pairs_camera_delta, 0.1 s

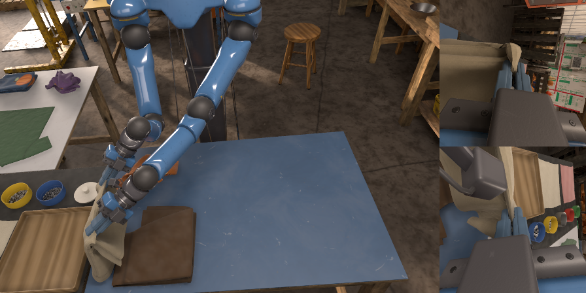R -387 119 1094, -56 81 18, -77 -43 -47, 7. L -379 253 965, -70 71 -5, -54 -58 -61, 9. Base. Camera 1911, -8 -70 -71

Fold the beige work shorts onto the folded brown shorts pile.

R: position x=+2 y=+6 z=+8 rotation rx=+0.2 ry=+1.0 rz=-0.3 grip=-1 | L: position x=+2 y=+8 z=+8 rotation rx=+0.0 ry=-0.3 rz=-0.3 grip=-4 | base forward=+0 left=+0 turn_left=+0.0
